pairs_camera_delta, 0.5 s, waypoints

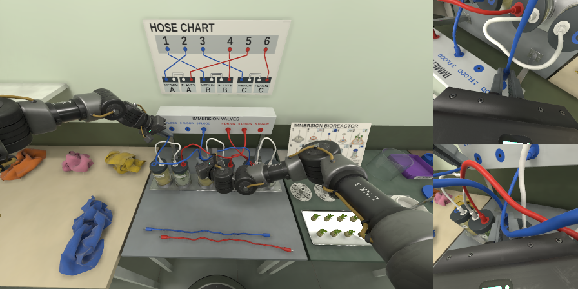R -75 69 749, -49 -28 83, 85 -37 37, 12. L -228 -46 756, 44 31 84, -88 33 34, 12. Base. Head 0 45. Camera 782, 0 -71 -70

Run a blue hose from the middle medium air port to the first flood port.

R: position x=+0 y=+14 z=+14 rotation rx=-0.1 ry=+0.0 rz=+0.0 grip=-6 | L: position x=+1 y=-16 z=+17 rotation rx=+0.0 ry=+0.0 rz=+0.1 grip=-6 | base forward=+0 left=+0 turn_left=+0.0
